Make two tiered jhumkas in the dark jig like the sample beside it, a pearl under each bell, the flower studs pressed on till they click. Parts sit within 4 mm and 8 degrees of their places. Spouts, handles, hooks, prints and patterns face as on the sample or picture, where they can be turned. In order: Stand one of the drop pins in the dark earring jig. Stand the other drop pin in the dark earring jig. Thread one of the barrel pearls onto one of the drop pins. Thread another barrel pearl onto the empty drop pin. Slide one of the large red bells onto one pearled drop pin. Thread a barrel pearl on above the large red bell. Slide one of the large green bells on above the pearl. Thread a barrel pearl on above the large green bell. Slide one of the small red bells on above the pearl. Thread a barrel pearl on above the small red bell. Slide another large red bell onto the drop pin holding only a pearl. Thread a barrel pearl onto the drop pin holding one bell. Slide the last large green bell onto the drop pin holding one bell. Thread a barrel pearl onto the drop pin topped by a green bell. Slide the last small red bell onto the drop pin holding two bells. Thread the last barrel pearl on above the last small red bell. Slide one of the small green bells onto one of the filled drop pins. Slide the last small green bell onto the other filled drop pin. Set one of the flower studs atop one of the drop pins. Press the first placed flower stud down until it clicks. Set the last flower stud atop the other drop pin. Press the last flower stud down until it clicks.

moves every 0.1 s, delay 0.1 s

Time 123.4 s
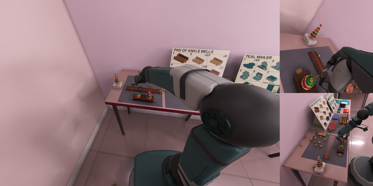C546 R497612377497600507466493594000t518535606i519556608m506544567e540529270

R500502500
hold
hold
R501505500
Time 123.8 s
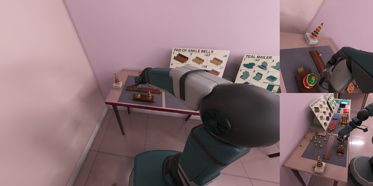C546 R497614376497600506466493594000t518535606i519556608m506544567e540529270

R501509500
R501511500
R500512500
R500519500
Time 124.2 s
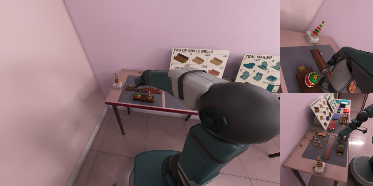C546 R497618376498600507466493594000t518535606i519556608m506544567e539530272

R500525500
R500520500
R500512500t501502499i500498499
Rt500501500i500499500
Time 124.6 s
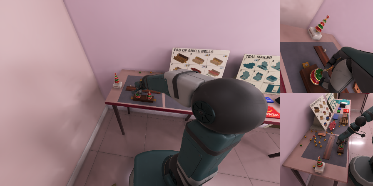C546 R497626376498600506466493594000t518535606i519556608m506544567e538530276

R501502500t500499500i500501500
Rt500497500i500503500
R500500500t500495500i500505499
Rt500494500i499508499m500500503
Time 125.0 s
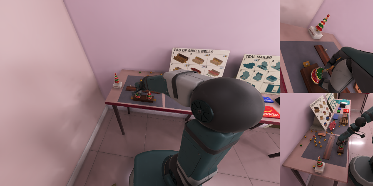C546 R497626376498600506466493594004t518532606i519559608m506544567e538530276

Rt500498500i499505499m500500505
Rm500500506
hold
Rt500501500
